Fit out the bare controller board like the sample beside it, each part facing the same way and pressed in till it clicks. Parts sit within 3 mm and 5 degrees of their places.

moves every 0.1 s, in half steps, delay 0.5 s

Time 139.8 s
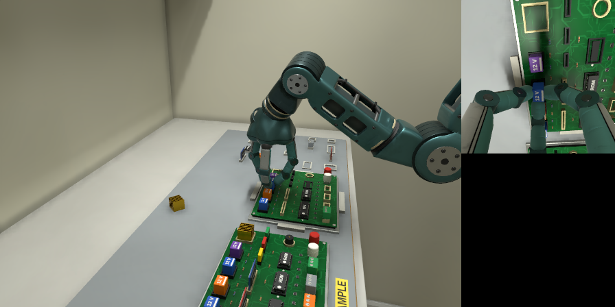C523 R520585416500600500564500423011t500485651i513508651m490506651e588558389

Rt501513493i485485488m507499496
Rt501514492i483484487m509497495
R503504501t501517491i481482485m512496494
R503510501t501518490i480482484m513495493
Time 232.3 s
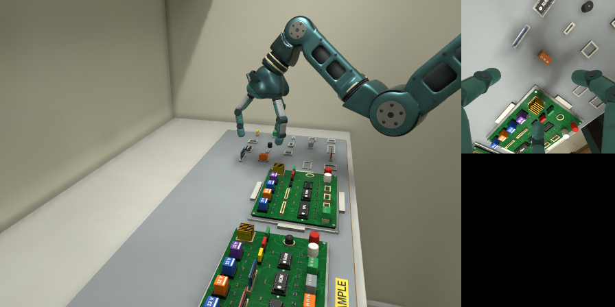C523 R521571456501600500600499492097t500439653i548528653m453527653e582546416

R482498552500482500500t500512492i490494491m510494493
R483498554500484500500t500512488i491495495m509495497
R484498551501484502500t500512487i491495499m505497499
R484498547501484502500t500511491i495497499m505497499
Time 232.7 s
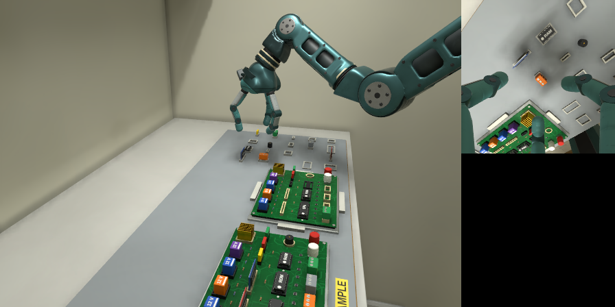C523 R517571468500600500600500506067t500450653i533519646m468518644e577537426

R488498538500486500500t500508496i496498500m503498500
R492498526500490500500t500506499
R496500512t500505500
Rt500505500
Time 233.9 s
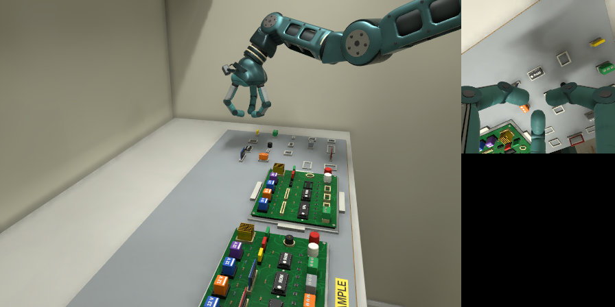C523 R512570485500600500597500525020t500480635i515509634m485509634e571516440

R500544500e500548500
R500532500e500536500
R500516500
hold
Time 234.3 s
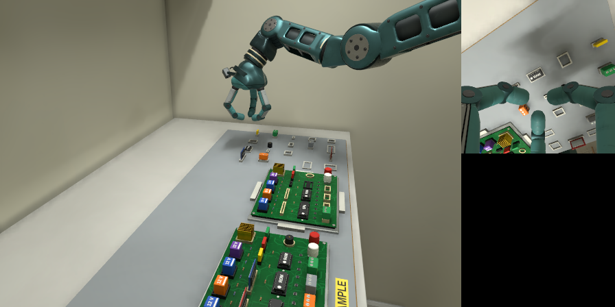C523 R512574485500600500597500525026t500479637i518511636m482511636e571521440

hold
hold
hold
R499520498
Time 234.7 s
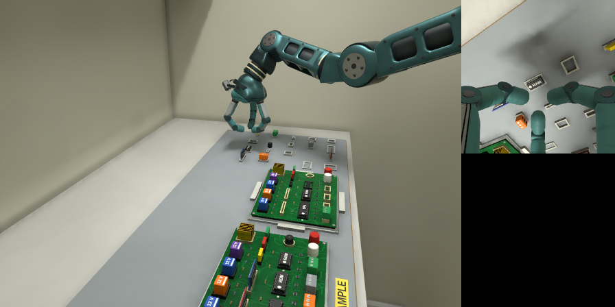C523 R512581485500600500597500525026t500479637i518511636m482511636e571528440

R499542498
R499556498
R500552500
R500542500
R500528500
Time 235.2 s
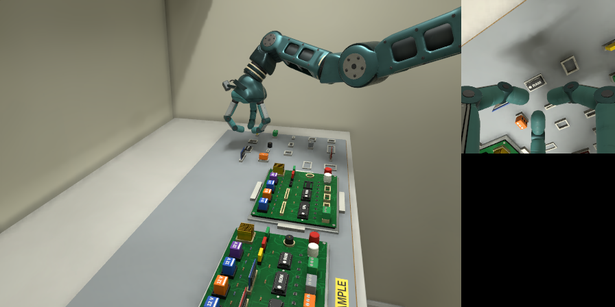C523 R512582485500600500597500525026t500479637i518511636m482511636e571528440

R500514500
hold
hold
hold
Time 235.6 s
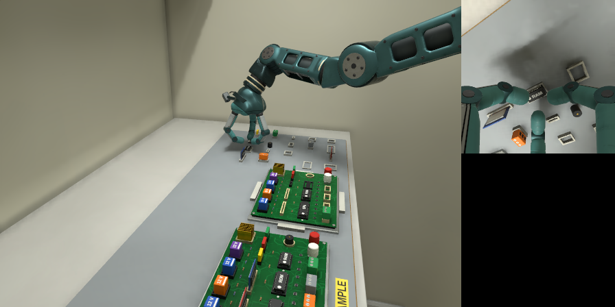C523 R512592485501600500597500525026t500479637i518511636m482511636e571527440

Rt500504500i498499500m502499500
Rt500506500i496498500m504498500
hold
Rt500504500i496498500m504497500
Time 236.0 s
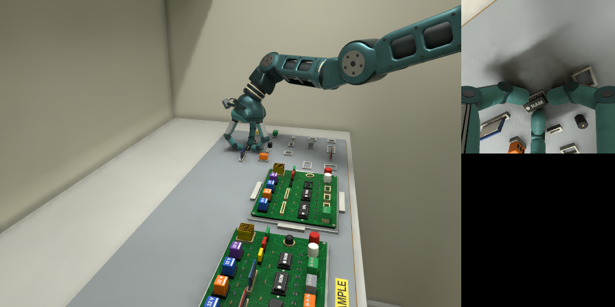C523 R512595485500600500597500525026t500479637i518511636m482511636e571527440

Rt500499500i496498500m501500500
Ri496498500
Rt500501499i499500500m501499499
Rt500503498i498499497m504498497
Rt500504498i497498497m505497497
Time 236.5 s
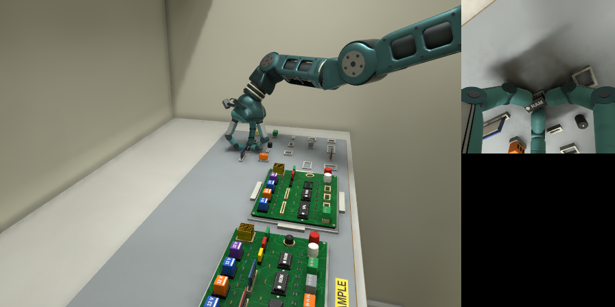C523 R512595485500600500597500525018t500484637i515509636m484509637e571527440

Rt500503499i498499499m504498498
hold
hold
hold
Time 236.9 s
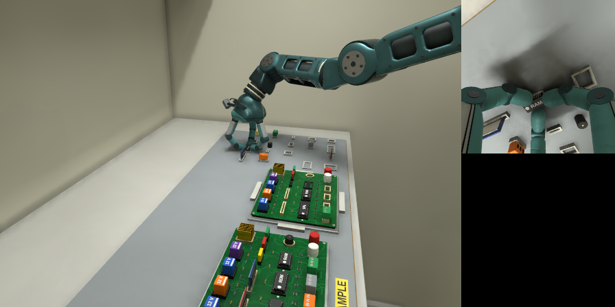C523 R512595485500600500597500525016t500483637i513507637m485509637e571527440

R500496500
R500484500e500484500
R499468498e500468500
R500450500e502460499
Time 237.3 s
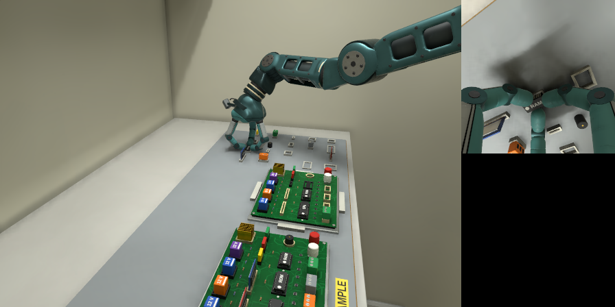C523 R512595485500600500597500525016t500484637i513507636m485509637e571527440

R502448499e501464497
R500454500e502462499
R500458500e500460500
R500460500e500458500
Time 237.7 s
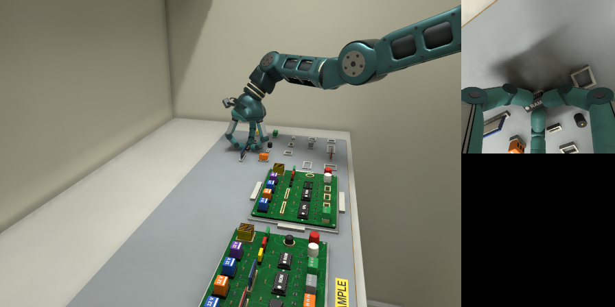C523 R512593485500600500597500525016t500484637i513507636m485509637e571524440

R500460500t500503498i499500500m504498497e500458500
R500462500e500458500
R500468500e498456501
Re498466501
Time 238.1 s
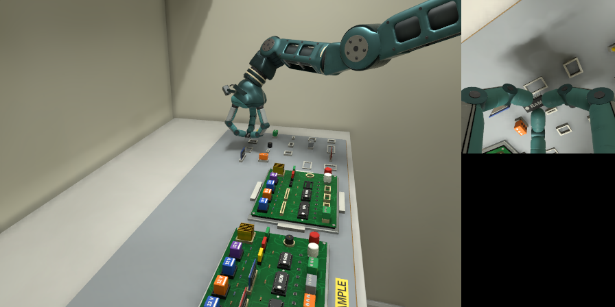C523 R512583485500600500597500525016t500484637i513507636m485509637e571516440

hold
hold
hold
hold
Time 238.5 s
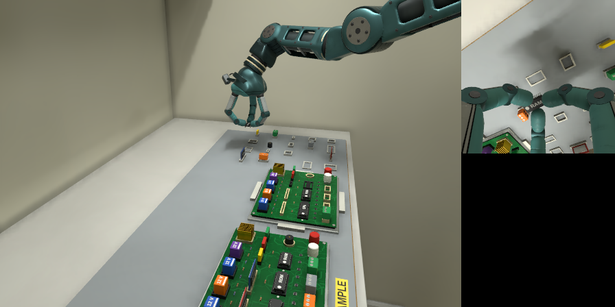C523 R512576485500600500597500525016t500484637i513507636m485509637e571510440

R509498483
R518500464
R529502443
R535500430t500504497m505497497
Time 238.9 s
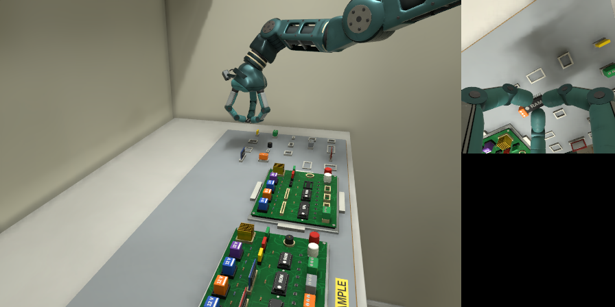C523 R512574485500600500597500525016t500484637i513507636m485509637e571505440

R545502415i498499499
R551504407
R554506400m505497496
R554508396
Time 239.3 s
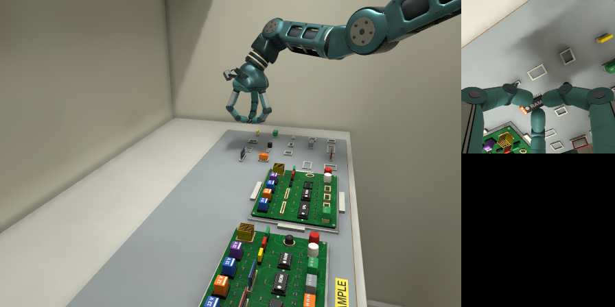C523 R513574482500600500597500525016t500484637i513507636m485509637e573513436

R554510396
R552512397
R553518398
R553524398
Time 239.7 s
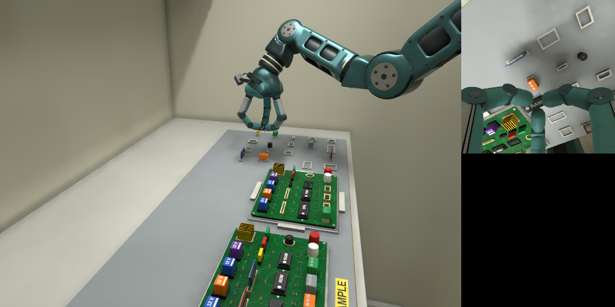C523 R523574463500600500597500525016t500484637i513507636m485509637e585537419

R546534412
R535548433
R522554459t500503497i499500499m504498497
R510548482
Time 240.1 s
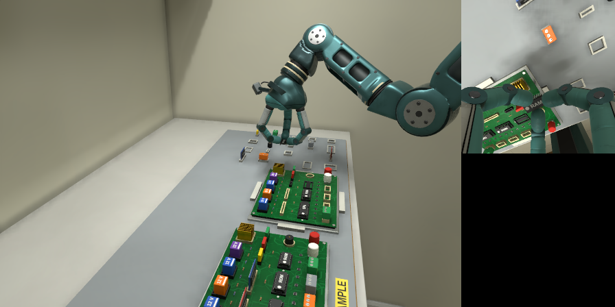C523 R534576442500600501597500525016t500484637i513507636m485509637e596548404

R501532497
R498514501i499500500
hold
hold
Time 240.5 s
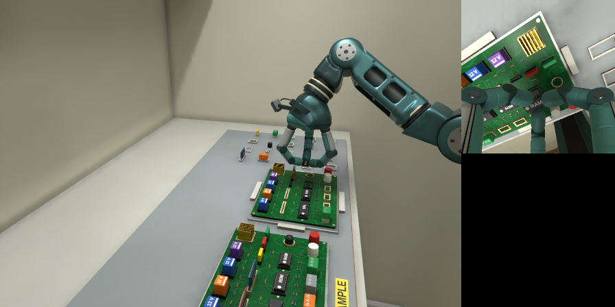C523 R543584425500600500597500525016t500484637i513507636m485509637e608553391

hold
hold
R498502501506500499500
R497504499511500498500
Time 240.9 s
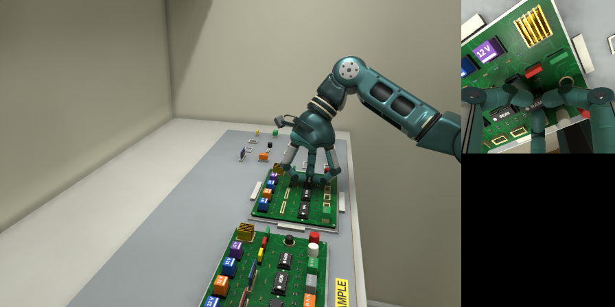C523 R543590424500600500597500525016t500484636i513507636m485509637e609553390

R499504498509500499500
R501504497
R502504499
R500506500
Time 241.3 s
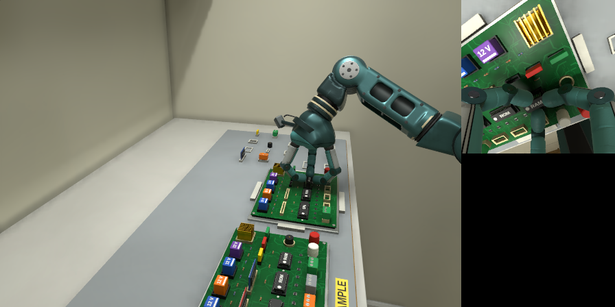C523 R543590424501600501597499525016t500484636i513507636m485509637e609553390

hold
R500502500
hold
hold
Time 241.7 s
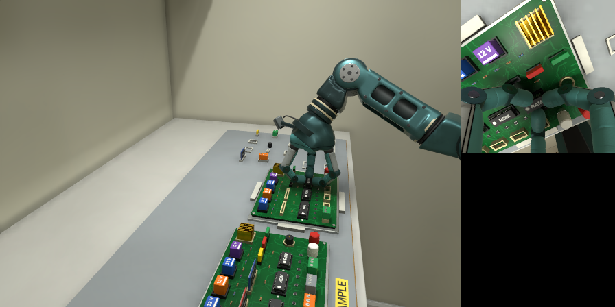C523 R543591424501600505597498525016t500484636i513507636m485509637e610554389

Rt500502499m502499499
Rt500501500i499500500m501500500
Rt500499500i501501500m499501500
Rt500498500i502501500m498501500
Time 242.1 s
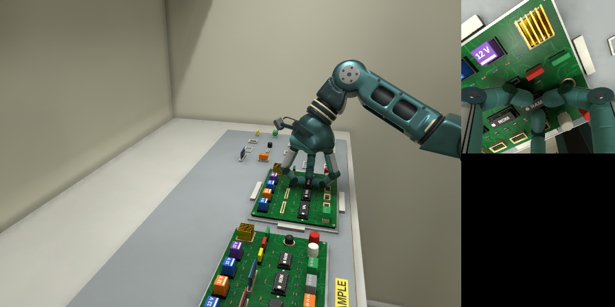C523 R543591424501600505597498525016t500484636i513507636m485509637e610554389

Rt500497500i503502500m497502500
Rt500497500i504502500
Rm499501500
hold
R500496500
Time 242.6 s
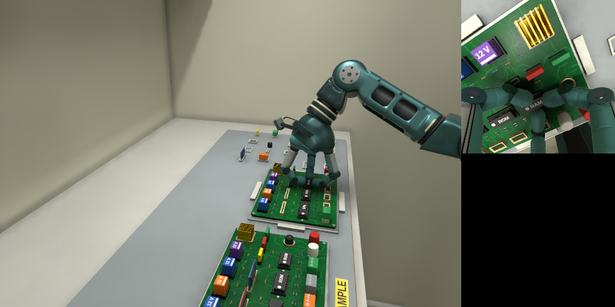C523 R543591424501600505597498525017t500483636i513508636m484509637e610554389

R500488500
R499484498498500501500
R498488497496500500500
R498492497496500500500
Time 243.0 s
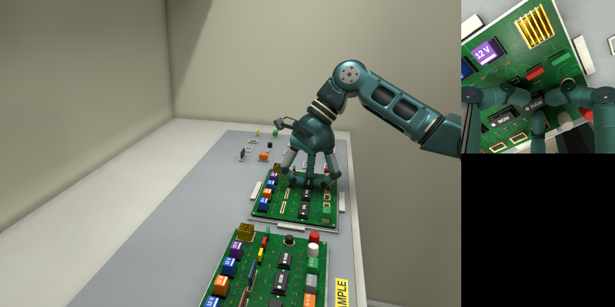C523 R543591424501600505597498525024t500480636i517510636m482510637e610554389

hold
hold
hold
R499500498496500500500t500505500i496498500m505497500
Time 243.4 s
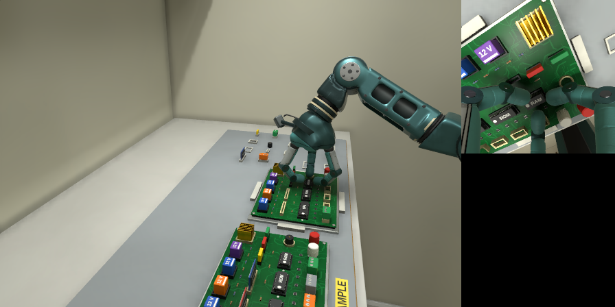C523 R543589424500600504597498525024t500480636i517510636m482510637e610553389

R498500497494500501500
R498500497t500505500i496498500
Rt500504500i496497500m505497499
Rt500504500i496498500m505497500
Rt500504500i496497500
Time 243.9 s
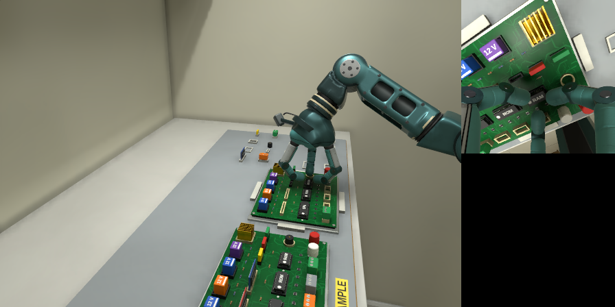C523 R543588424501600503597499525024t500480636i517510636m482510637e609553390

R500502500t500504500i496497500m504497500
R500506500t500504500i496497500m505497500
R500508500t500504500i495497500m505497500
R502508499t500505500
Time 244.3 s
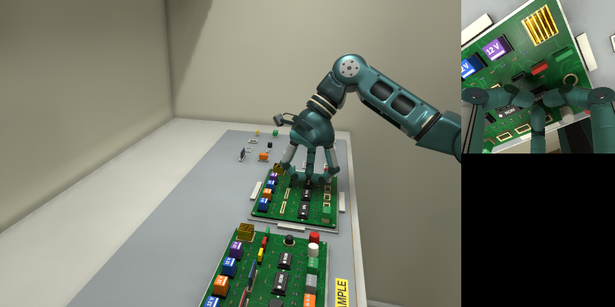C523 R542588423500600500597500525011t500486636i512507637m488507637e609553390

R502512499t500502499i497498498m503498498
R503516501t500503497i495497496m505497496
R504520500
R504524500t500503498
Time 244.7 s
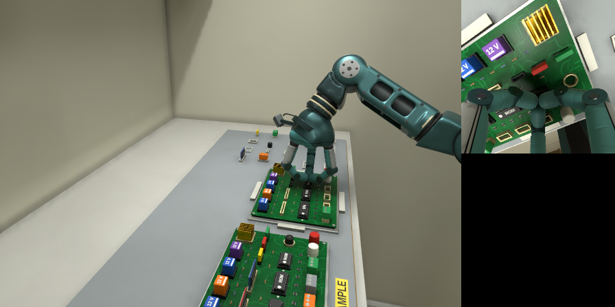C523 R542589423500600500597500525001t500491637i508505637m493504637e609553390

R504528500t500505498i492495496m508496496
R504530500t500510494i486492490m514492490
Rt500514491i481489484m519489484
Rt500513491
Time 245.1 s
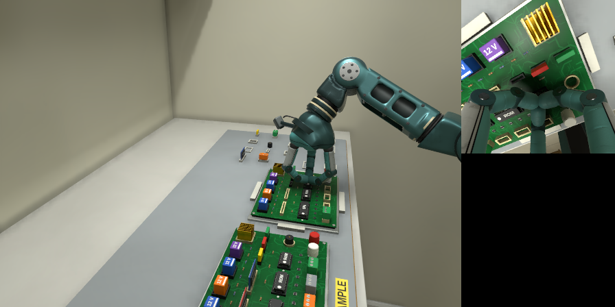C523 R542590423499600500597501525000t500492636i508504637m493504637e610553390

R503520498
R502512499
R499502498
R499494498
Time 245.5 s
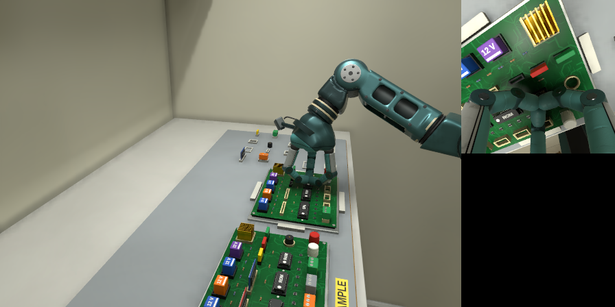C523 R542591423498600501597501525000t500494635i507504635m494504635e610553389

R499492498
Rt500513490i482489483m519489483
hold
hold
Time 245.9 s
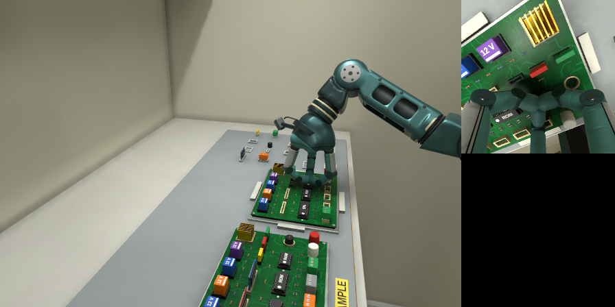C523 R542591423499600501597500525000t500494635i506504636m494503635e610554390

R500486500
R500470500t500512491i483490485m517490485
R500452500t500507494i488493490m512493490
R500444500t500503497i494496495m507496495
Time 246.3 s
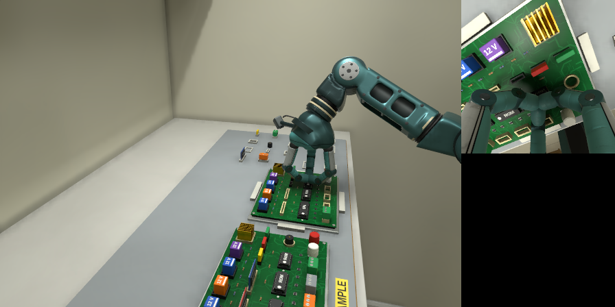C523 R542590423500600500597500525000t500494636i506503636m494503636e609553390

R500444500t500500499i498499498m502499498
R500454500t500500499
R500474500
hold
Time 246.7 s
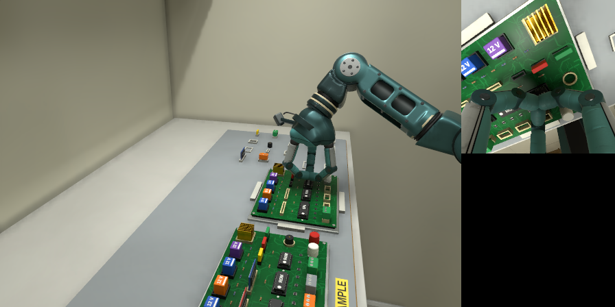C523 R542586423500600500597500525000t500494636i506503637m494503636e608553391

R500498500
hold
Ri498499498
Rt500494505i505503505m495503506
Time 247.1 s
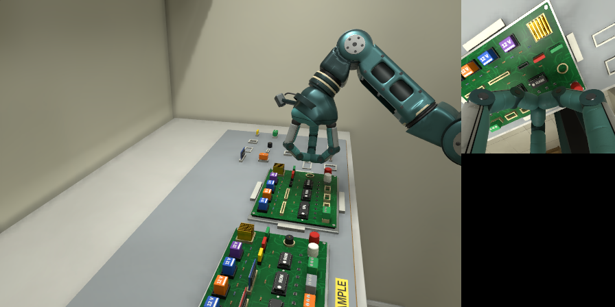C523 R542575423500600500597500525000t500492636i507504637m493504637e604552393

Rt500474516i527516517m473516518
Rt500447520i545526520m449530519
Rt500439513i553531512m443533511
Rt500453502i544525500m459523500
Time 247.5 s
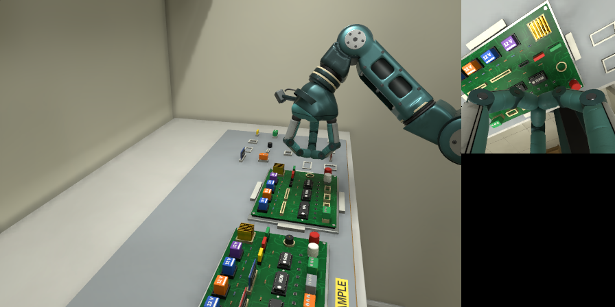C523 R542575423500600500597500525000t500492636i507504637m493504636e604552394

Rt500474497i527516495m476514495
Rt500486496
Rt500493498
R499500503t500503499i499499499m501500499
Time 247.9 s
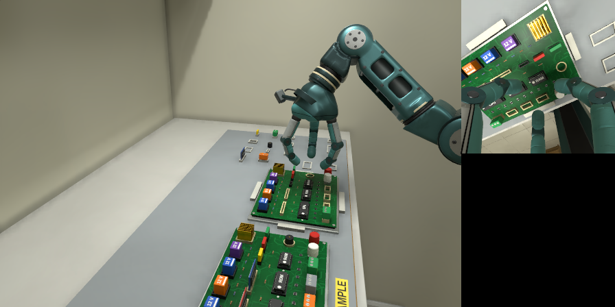C523 R542575423500600500597500525095t500444657i547527658m450529658e604552394

R497502514500502500500t500514500i493496500m507496500
R493504527t500514500i490494500m510494500
R490504546500504500500t500510500i491495500m509495500
R488502558500506500500t500505499i491495499m509495499
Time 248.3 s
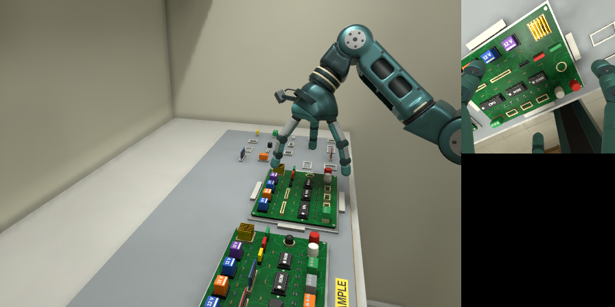C523 R542575423500600500597500525148t500416653i573542653m427542653e604552394

R486502566500508500500i491495499m509495499
R484502568500508500500t500503500i491495500m509495500
R483502569500508500500t500505500i490494500m510494500
R484502568502508499500t500507500i489494500m511494500
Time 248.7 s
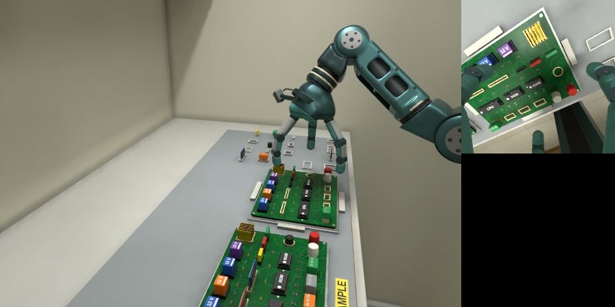C523 R541575428500600500597500524128t500430653i563537653m436537653e602551396

R484502568503508501500t500508500i490494500m510494500
R484502568501508502500t500508500i490494500m510494500
R485502569500508500500t500508500i490494500m510494500
R484504568500508500500t500508500i490494500m510494500
